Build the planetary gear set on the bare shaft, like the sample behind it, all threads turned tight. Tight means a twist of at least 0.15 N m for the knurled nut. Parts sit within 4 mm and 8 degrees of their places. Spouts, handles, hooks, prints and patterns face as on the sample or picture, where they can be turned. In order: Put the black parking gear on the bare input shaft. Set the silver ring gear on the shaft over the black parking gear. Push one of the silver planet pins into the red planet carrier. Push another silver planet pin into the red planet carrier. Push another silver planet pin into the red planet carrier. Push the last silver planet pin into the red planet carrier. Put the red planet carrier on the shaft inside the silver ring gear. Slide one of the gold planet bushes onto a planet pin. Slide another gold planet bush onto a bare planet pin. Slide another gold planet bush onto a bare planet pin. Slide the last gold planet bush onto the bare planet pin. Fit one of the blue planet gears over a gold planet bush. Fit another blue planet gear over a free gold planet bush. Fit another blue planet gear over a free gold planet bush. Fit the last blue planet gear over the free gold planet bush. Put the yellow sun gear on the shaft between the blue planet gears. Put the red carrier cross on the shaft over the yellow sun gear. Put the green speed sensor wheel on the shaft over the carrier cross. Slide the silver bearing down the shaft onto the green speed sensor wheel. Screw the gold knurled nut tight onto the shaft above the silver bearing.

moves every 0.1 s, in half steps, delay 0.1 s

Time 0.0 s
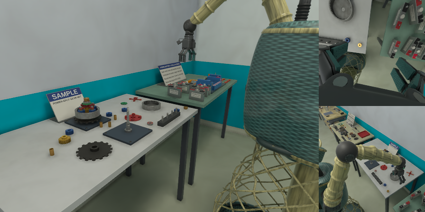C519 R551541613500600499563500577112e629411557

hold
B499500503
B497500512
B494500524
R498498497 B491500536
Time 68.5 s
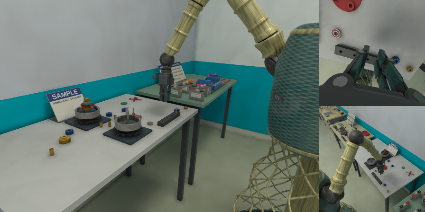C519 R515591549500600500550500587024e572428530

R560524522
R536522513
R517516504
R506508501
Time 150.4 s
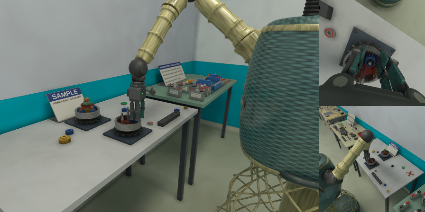C519 R478594480498600499467498406036e537444533

R500510500
R500510500
R500508500
R500506500
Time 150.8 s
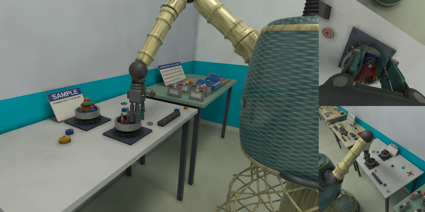C519 R478596481499600499467498406036e536445532

R502504499
hold
hold
R500500500500500500500
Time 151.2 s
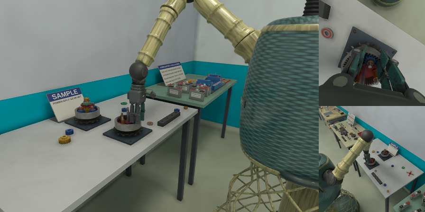C519 R478597481498600499467498406036e535445531

hold
hold
hold
hold
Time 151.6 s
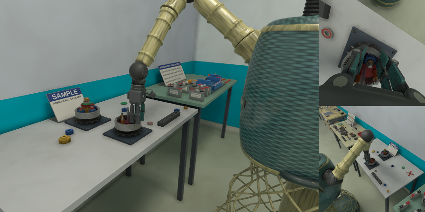C519 R478597481498600499467498406036e535445531

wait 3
R500500500500500500510
R500500500500500500507
hold
hold
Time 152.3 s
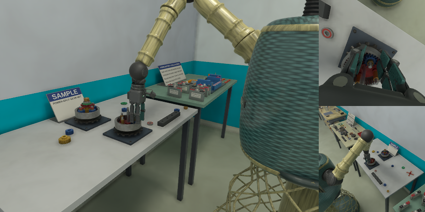C519 R478597481498600499467498406046e535445531

hold
hold
R501490497
R501480497
R500458500
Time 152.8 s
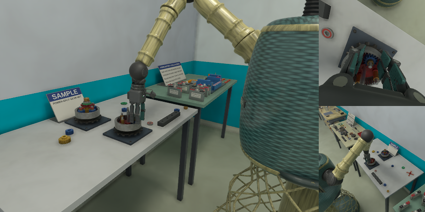C519 R478596481498600499467498406043e536445532

R500442500
R493438500500502500500
R485444498502506499505
R473452498501510497500
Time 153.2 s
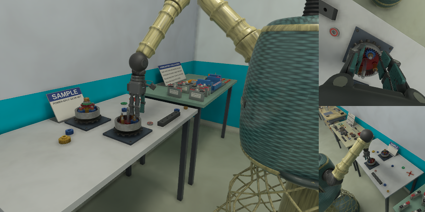C519 R477585481498600499466498406043e542440534

R463460497499512498500
R450468498500516500500
R435474498500522500500
R420486496500528500500
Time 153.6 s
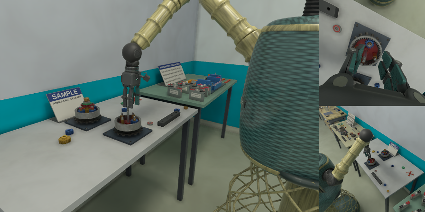C519 R467575480499600499456499410048e542439532

R408496496500532500500
R398506495500534500500
R394514495500536500500
R391522495500538500500e434550458
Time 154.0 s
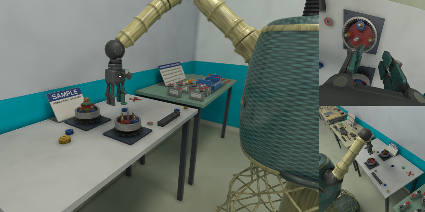C519 R450575479499600500438499422048e534444526

R392528496501538502500
R395536497499536503500
R396540496499536503500
R398544495501534502500
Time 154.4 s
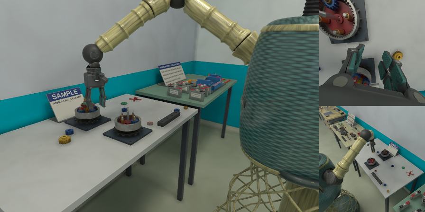C519 R426581478500600500418500442048e519456516

R401548495501534502500
R406556497501532502500
R415558499501530502500
R432556497501524502500
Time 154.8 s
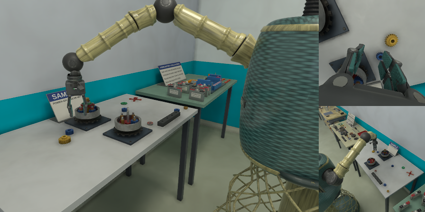C519 R405591477501600500407500464048e506474506

R452550499500516504500
R474538500500510504500
R488526500
R496514500
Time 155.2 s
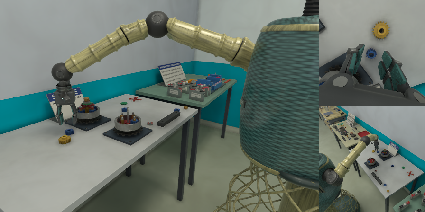C519 R394602477500600500403500478048e499489499

hold
hold
hold
hold
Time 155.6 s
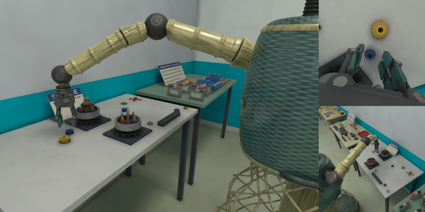C519 R393604476499600500402499478048e498490499

R501510502
R503520501502500499500
R503532501
R500538500
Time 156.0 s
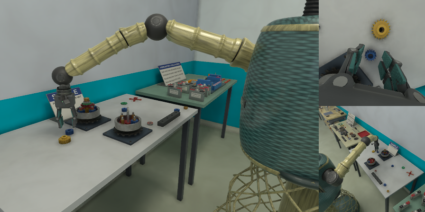C519 R393606477500600500402500478048e498491499

R500534500
R502524499
R502510499
hold
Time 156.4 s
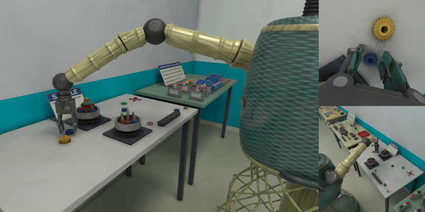C519 R393613477500600501402500478048e496496498

R500500500
R500500500500500500460
R500500500500500500460
R499498498500500500460
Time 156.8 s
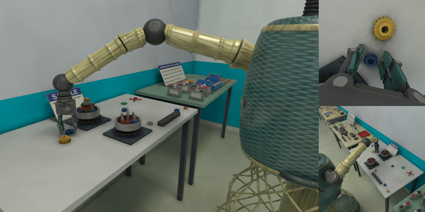C519 R393613477500600501402500478046e496496498

R500500500500500500490
R502500499500500500490
R502498499500500500490
hold
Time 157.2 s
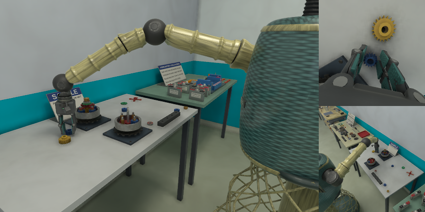C519 R393613477500600501402500478036e496496498

hold
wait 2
R500490500
R500478500
R504460500
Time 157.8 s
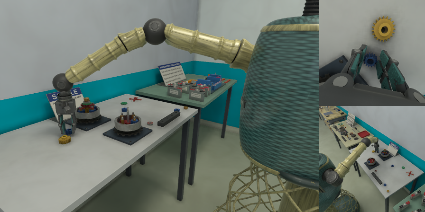C519 R393612477500600500402500478036e496496498

R509446499
R518438498
R526438496e522444517
R537442496500502500500
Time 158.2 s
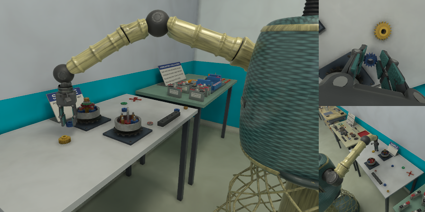C519 R396601477499600501402499478036e499487499

R551446495499504498500
R566448492499504498500
R576452490499504498500
R588458490499504498500
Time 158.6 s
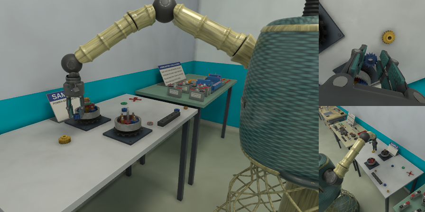C519 R408589475499600500402499480036e506471503

R594464489501504497500
R599472488502504499500
R600478487499506498500
R603486488499506498500
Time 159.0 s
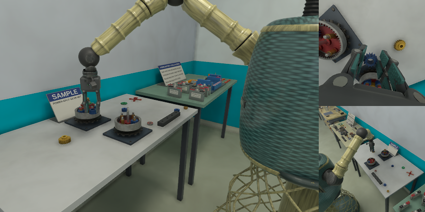C519 R429582473499600501401499483036e518453505

R603492488499504498500
R600498487501504497500
R591504488501504497500
R574510490499504498500
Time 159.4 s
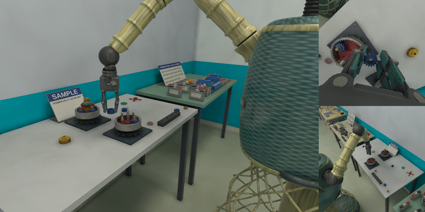C519 R451581471499600500401499487036e529439505

R552514493
R531514497502502499500
R515512498
R508508497
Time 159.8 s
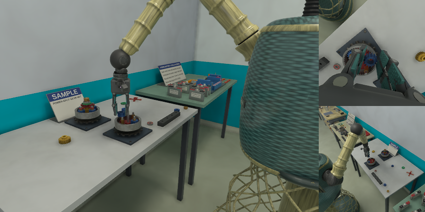C519 R461584470500600501401500489036e532435503

hold
hold
hold
hold
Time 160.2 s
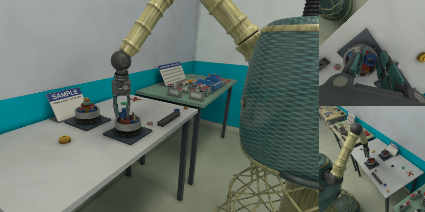C519 R461585470500600501401500489036e532435502

R499500503
R498500508
R499500510
R499502510
R498502508
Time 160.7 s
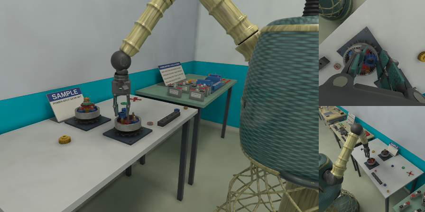C519 R461585472500600501401500489036e532435504

R498500508
R499500510502500499500
R499502510
R498506508
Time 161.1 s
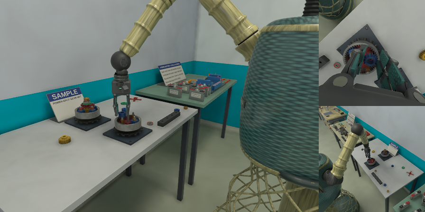C519 R461586474500600501401500489036e532436505

R499508506
R499508503
R501510502
R502510499
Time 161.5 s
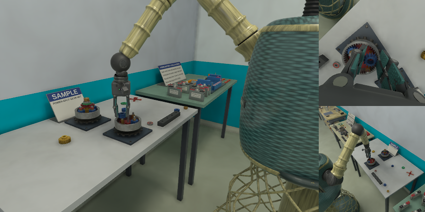C519 R460587475500600501401500489036e531437505

R502510499
R500510500
R500510500
R502510499
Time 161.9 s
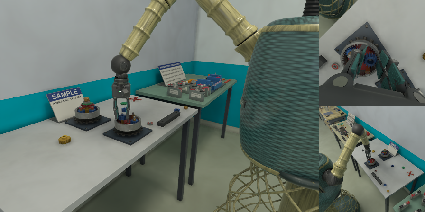C519 R460590475500600501401500489036e530438505

R502510499
R502510499
R499508498499500503500
R499510498
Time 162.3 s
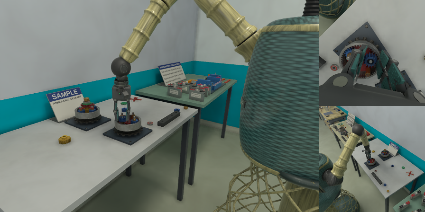C519 R461593475500600501401500489036e528439504

R502510499
R502510499
R500510500
R500510500
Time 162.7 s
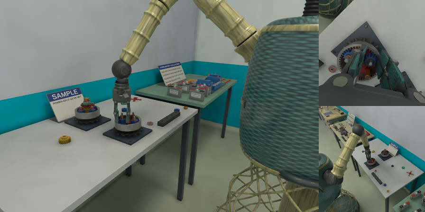C519 R461595475499600501401499489036e527440503

R500510500
R500508500
R500506500
hold
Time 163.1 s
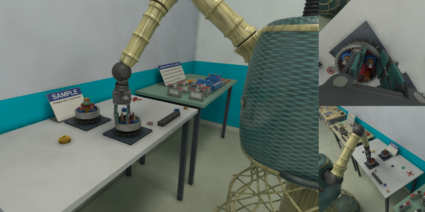C519 R460597475499600501401499489036e526442503

hold
R500502500500500500510
R500502500500500500507
hold
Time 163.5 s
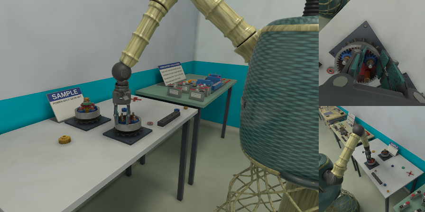C519 R460597475499600501401499489041e526442503

hold
hold
hold
R502492499
R502480499
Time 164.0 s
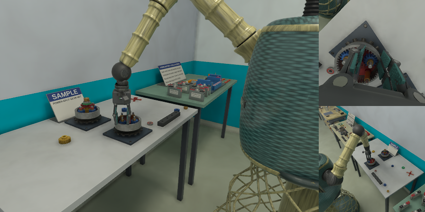C519 R461597475499600501401499489043e526442503

R500458500
R500440500
R499436506500502500500
R498440513500504500505
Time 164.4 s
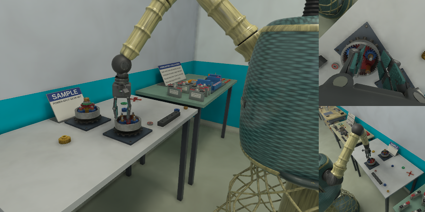C519 R461587475499600501401499489043e530437505

R495446522499506498500
R494454532499508498500
R493464542500510500500
R492472552500514500500
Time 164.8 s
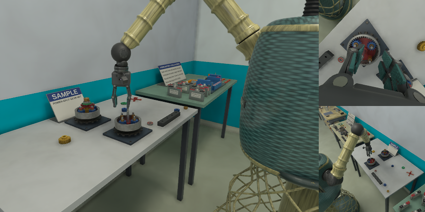C519 R459576481499600501400499494048e538432510

R488480564500516500500
R486488577500520500500
R486498591500522500500
R484506599500524500500
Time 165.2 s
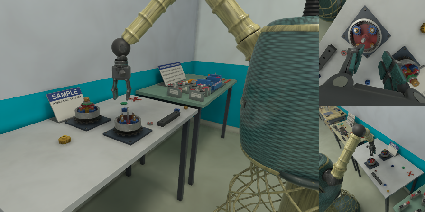C519 R457573496499600500400499508048e542432517

R481516603500526500500
R482524600500526500500
R484528599500526500500
R483532598501524502500
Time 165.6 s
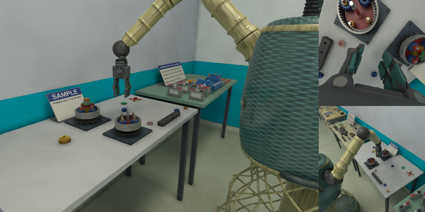C519 R453577518500600500404500527048e542436526

R483536598503524501500
R483542595502524499500
R484544592500524500500
R486548591501522502500
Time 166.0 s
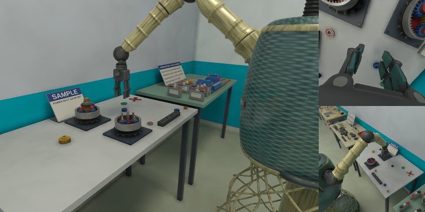C519 R449585540500600500410500544048e538445535

R485552587501520502500
R486554579500520500500e481556538
R488550564500516500500e484550531
R493544546501512502500e484540519
